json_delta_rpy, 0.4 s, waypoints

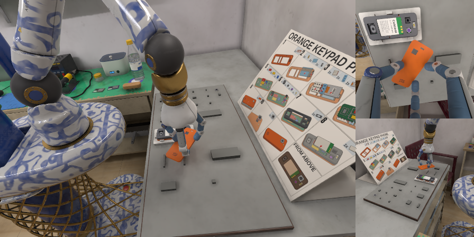R 423 -166 85, 7 3 -100, 70 -71 3, 50, tips 0 -34 147, 26 17 146, -28 18 146. Base. Camera 373 -513 453, 8 77 -63, 97 -21 -12

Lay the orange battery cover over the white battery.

{"arm": {"position": {"x": -16.5, "y": 61.2, "z": -13.5}, "rotation": {"roll": -0.5, "pitch": 3.7, "yaw": -36.4}, "grip": 0.25, "thumb": {"thumb_x": 0.0, "thumb_y": 3.9, "thumb_z": -0.9}, "index": {"index_x": -1.3, "index_y": -2.8, "index_z": -0.6}, "middle": {"middle_x": 1.1, "middle_y": -2.1, "middle_z": -0.4}}, "base": {"forward": 0.1, "left": -0.1, "turn_left": 0.0}}
